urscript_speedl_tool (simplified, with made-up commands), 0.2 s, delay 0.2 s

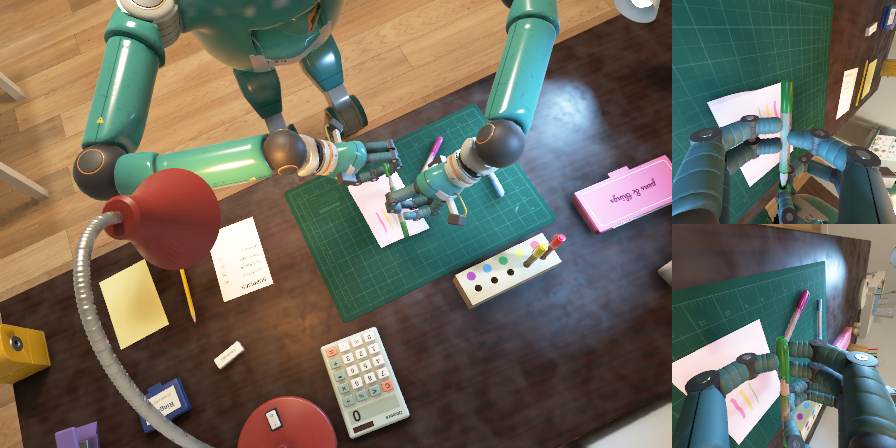R 12 811 419, 73 66 18, 65 -75 14, 5, tips 0 -13 128, 12 9 130, -12 10 130. L 23 814 328, -65 75 -14, -73 -67 -15, 4, tips 0 12 129, 12 -9 130, -12 -9 130. Base. Camera 1619, -11 93 35, 99 11 0

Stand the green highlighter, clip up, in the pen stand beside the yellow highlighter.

right: speedl(in_tool([0.000, 0.000, 0.000, 0.00, 0.00, 0.00]), a=5)
right: rq_move(255)
right: set_thumb([0.000, 0.000, 0.000])
right: set_index([0.000, 0.000, 0.000])
right: set_middle([0.000, 0.000, 0.000])
left: speedl(in_tool([-0.027, 0.002, 0.001, 0.00, 0.00, 0.00]), a=5)
left: rq_move(255)
left: set_thumb([0.000, 0.000, 0.000])
left: set_index([0.000, 0.000, 0.000])
left: set_middle([0.000, 0.000, 0.000])
set_base([0.000, 0.000, 0.00])
